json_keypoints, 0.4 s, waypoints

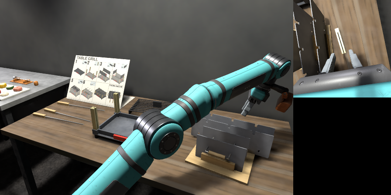R 1012 -252 122, -7 32 -94, 97 25 1, 42. Base. Camera 117 -478 546, 68 62 -39, 66 -75 -2
{"arm": {"points": [1020.9, -291.0, 235.3, 982.3, -260.4, 121.6, 1042.7, -244.5, 122.4]}, "base": [0.0, 0.0, 0.000]}

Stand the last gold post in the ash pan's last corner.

{"arm": {"points": [1023.2, -287.8, 188.3, 981.6, -262.3, 74.3, 1040.7, -242.0, 74.4]}, "base": [0.2, 0.1, 0.000]}
